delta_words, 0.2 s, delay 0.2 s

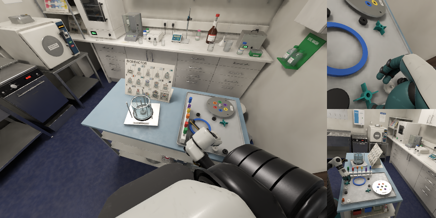R 253 620 264, 0 100 0, 87 0 48, 45, tips 15 17 124, 24 77 125, 6 77 125, -10 40 66, -22 40 59. Base. Head -25 50. Camera 688, 0 77 64, 100 0 0

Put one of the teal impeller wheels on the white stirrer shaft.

R left 1 down 23 away 2 tipaway 0 open 1t500500500i500500500m500500500l500500499 E501500
